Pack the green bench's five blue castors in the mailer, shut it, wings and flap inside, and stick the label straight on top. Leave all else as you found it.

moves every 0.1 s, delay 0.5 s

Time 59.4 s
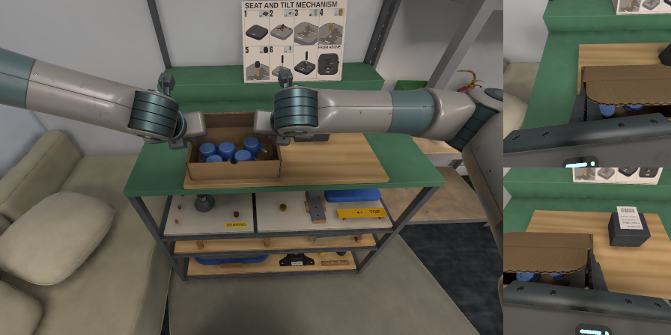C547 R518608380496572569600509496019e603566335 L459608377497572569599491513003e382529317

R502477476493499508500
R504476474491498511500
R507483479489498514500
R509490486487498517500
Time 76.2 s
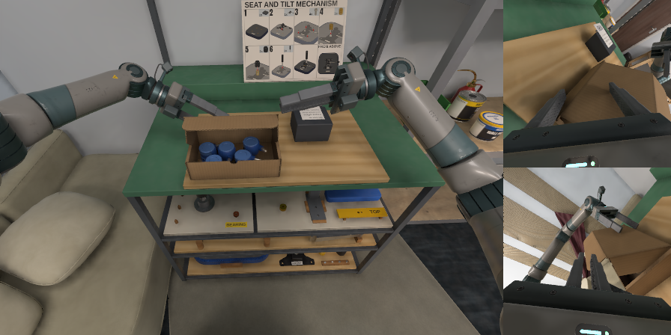C547 R518579371403519487511587547016e620601314 L476614401582557504552428454102e385568322

R475503497523500495497
R475503497523501496500
R475503497523501496500
R475503497523500495500
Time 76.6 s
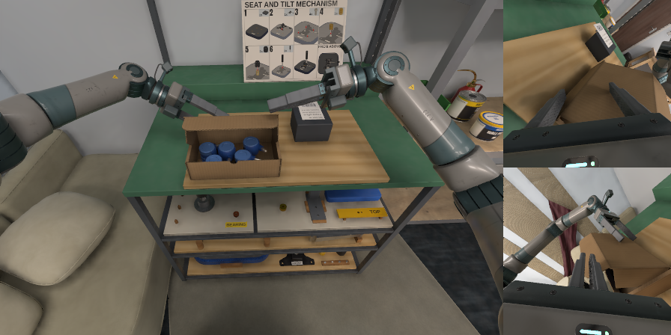C547 R511579369404527493515572568009e619600315 L476614401582557504552428454102e385568322

R476502497523500495500
R477502497522500495500
R480502497519500496500
R483504498514500497500
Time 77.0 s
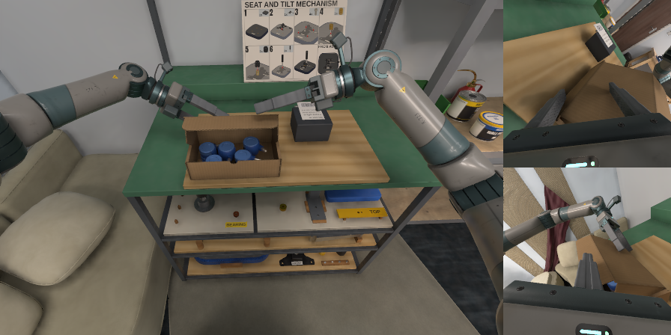C547 R503580368406533501519551584000e617600317 L476614401582557504552428454102e385568322

R489510496509500498500
R494518494
R498521494
R499520496
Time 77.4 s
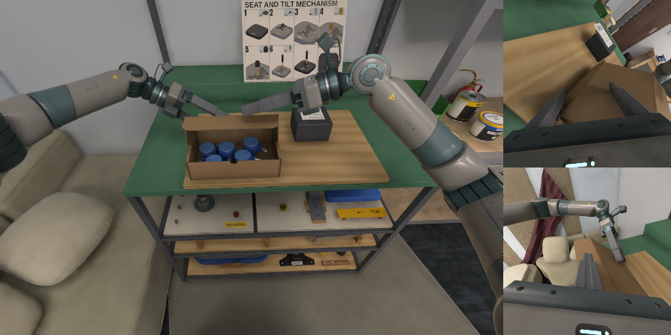C547 R496580367408537511521526594000e615600318 L476614401582557504552428454102e385568322

R499517498
R498517500
R499518501
R499518503
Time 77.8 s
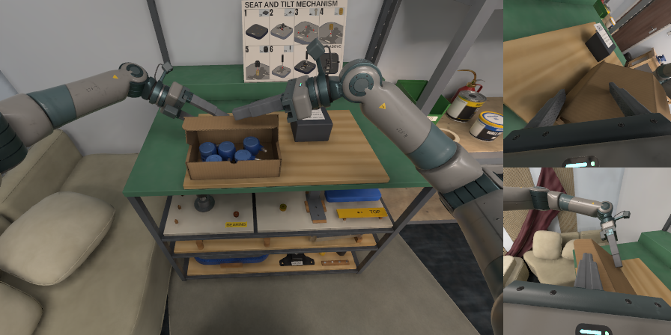C547 R492582365409538515522513597000e614601319 L477614401582557504552428454102e385568322

R499518505
R499518507
R499517509
R499516510
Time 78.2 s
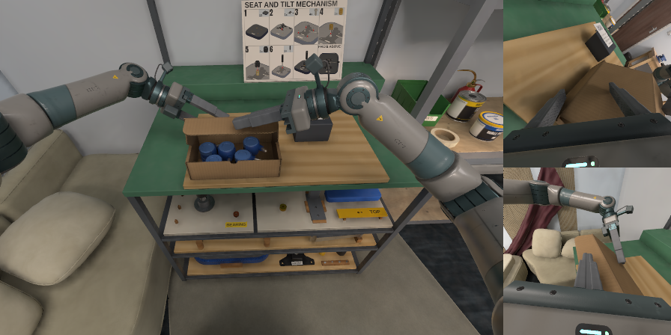C547 R492588364409537516522513597000e614604316 L477614401582557504552428453102e385568322

R498515511
R498514512
R498512513
R498511513
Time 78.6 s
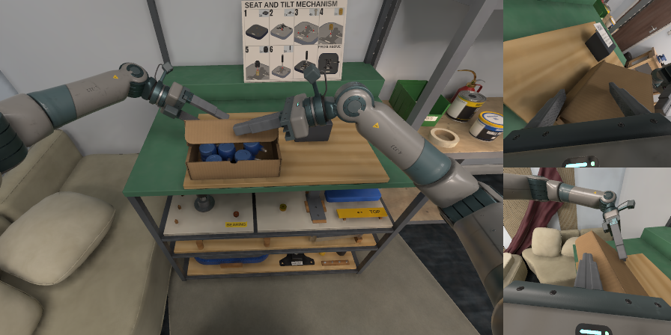C547 R492592364408537515521513597000e614607315 L477614401582557504552429453102e385568323

R498509512
R498507511
hold
hold
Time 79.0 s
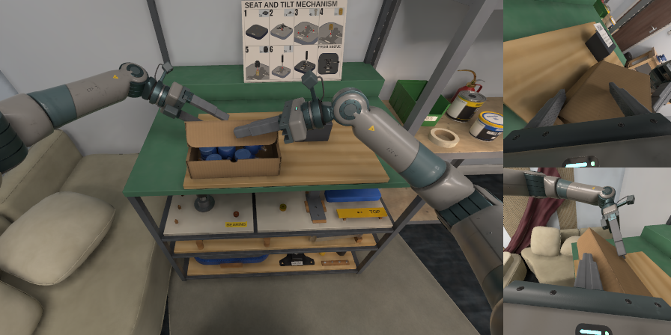C547 R492596367408537515521513597000e614609314 L476614401582557504552429453102e385568323

hold
hold
R499509503 L500503503502502500497
R499515502 L500504504505504500500
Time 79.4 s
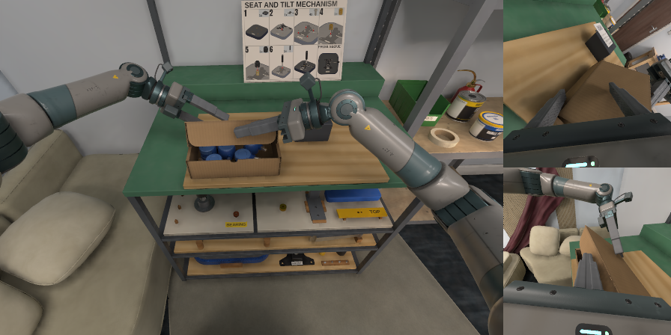C547 R491598370408537515521513597000e612609315 L476614401582557504552429453102e385568323

R499522499 L501504503507506500500
R499525496 L502505500509506500497
R499528494 L502506498509507500500
R499529494 L503506496510507500500
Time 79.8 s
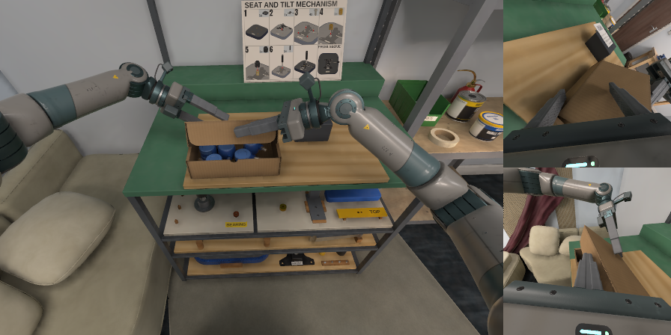C547 R491598370408537515521513597000e612609315 L476614401582557504552429453103e385568323

R499528495 L503507497509508500500
R499525496 L503507497508507500497
R499521498 L502507498507506500500
R499516499 L503506497505505500500
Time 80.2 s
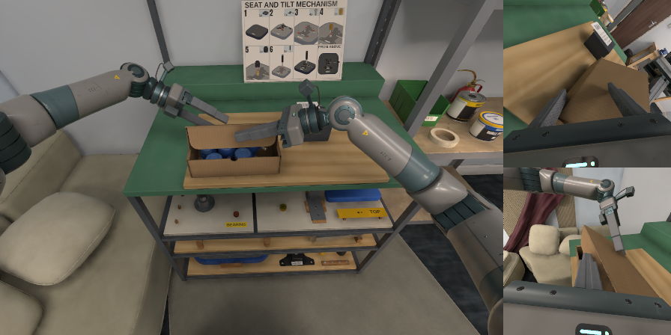C547 R491603369408537515521513597000e613612313 L477615402582557504550433445097e386569323

L502505498503504500500
R499506500 L502504498502503499500
R500502493
R503497485 L501504499
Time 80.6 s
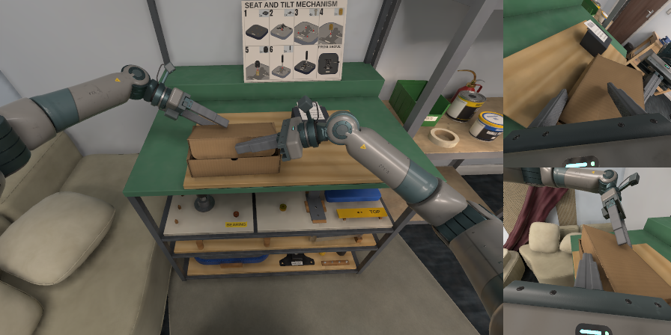C547 R492610367408537515521513597000e614616309 L477616401582558505546440434094e385570323

R508490480 L500504499500501500500
R516481481 L500503500500501500497
R526471486 L500503499502502500500
R533463492 L501504499503503500500
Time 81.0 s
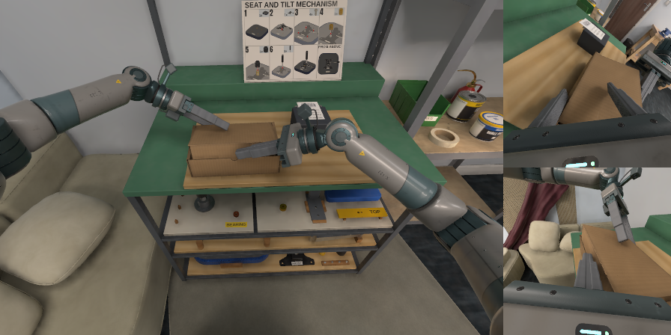C547 R492614366408537515521513597000e614618307 L478617400581558505543444429094e385571322

R533463497 L501505499505504500500
R527469499 L501507499507505500500
R517481500 L502508499508506501500
L501509500508506501497
